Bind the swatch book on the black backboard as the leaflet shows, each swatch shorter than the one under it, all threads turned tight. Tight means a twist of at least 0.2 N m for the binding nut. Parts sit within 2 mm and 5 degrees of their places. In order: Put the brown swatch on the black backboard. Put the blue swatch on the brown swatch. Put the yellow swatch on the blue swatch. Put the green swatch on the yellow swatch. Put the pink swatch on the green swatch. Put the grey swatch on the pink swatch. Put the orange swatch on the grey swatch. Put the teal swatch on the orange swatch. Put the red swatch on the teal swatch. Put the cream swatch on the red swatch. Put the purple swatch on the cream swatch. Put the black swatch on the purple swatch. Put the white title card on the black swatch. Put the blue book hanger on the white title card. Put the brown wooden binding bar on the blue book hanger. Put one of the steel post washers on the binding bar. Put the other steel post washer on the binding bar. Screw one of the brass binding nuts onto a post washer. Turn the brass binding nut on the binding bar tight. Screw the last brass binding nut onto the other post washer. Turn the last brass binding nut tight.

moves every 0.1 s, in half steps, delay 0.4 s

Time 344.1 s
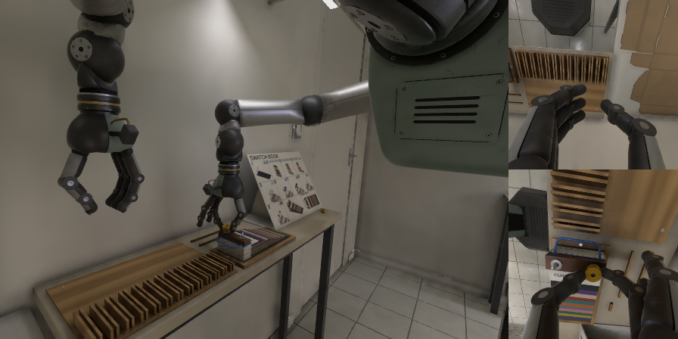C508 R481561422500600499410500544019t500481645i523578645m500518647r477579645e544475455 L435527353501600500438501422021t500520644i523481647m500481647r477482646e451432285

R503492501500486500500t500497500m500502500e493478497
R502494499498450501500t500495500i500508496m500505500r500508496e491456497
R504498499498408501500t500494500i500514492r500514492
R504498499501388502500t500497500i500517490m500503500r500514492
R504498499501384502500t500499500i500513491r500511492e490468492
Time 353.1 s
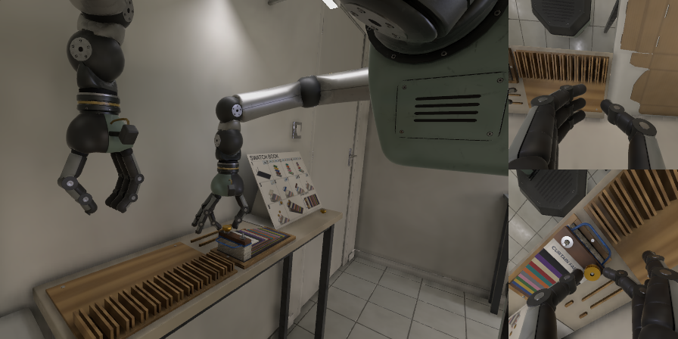C508 R481560421501600500408500462029t500475645i523579645m500522646r477586641e540460454 L435527353501600500438501422021t500520644i523481647m500481647r477482646e451432285

R503498501500386500500
R503498501498384501500i500503497r500502498e492464484
R504498499498384501500i500501499
R504498499501384502500i500502498r500501499
R503500501501384502500i500504496
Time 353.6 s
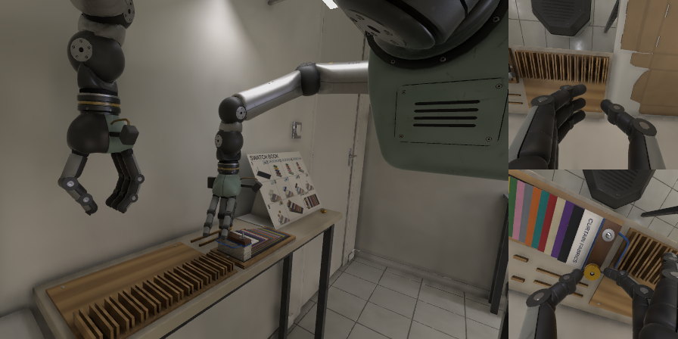C508 R481560421500600500491500400030t500475645i523599632m500523646r477600631e538451451 L435527353501600500438501422021t500520644i523481647m500481647r477482646e451433285

R501498502498386501500i500504497
R503498501498384501500e488468472
R506498501500386500500
R503498501500390500500i500501499e493486483
R503498501498392501500e500502500
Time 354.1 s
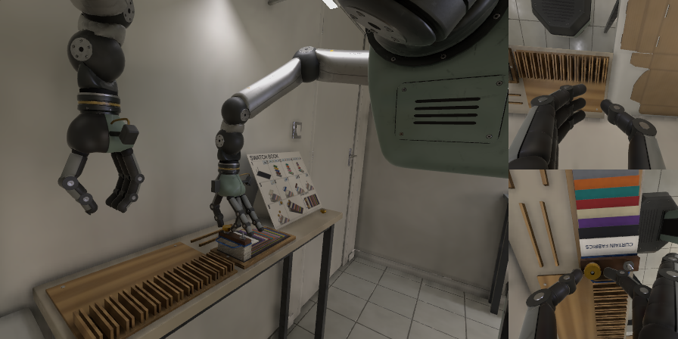C508 R481560421500600501585500447030t500475645i523600631m500523646r477602629e536442446 L435527353501600500438501422021t500520644i523481647m500481647r477482646e451432285

R503498501498392501500e500502500
R503498501499390503500e499500498
R503498501499392503500e498506501
R503498501500392500500e498508501
R503498501500390500500e495506496
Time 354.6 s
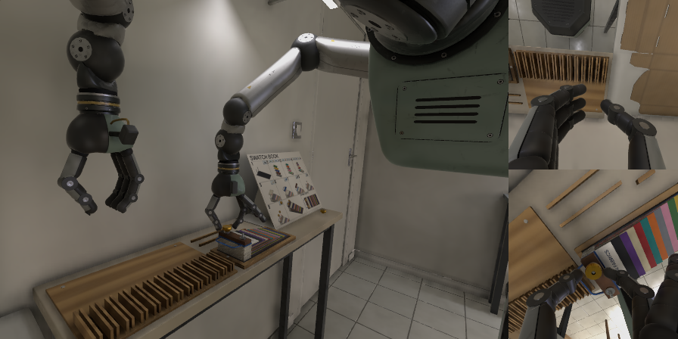C508 R481559421500600500587500549030t500475645i523603629m500523646r477602629e534436441 L435527353501600500438501422021t500520644i523481647m500481647r477482646e451432285

R502498499500388500500
R502498499498388501500
R504498499498416501500
R504498502501462502500
hold
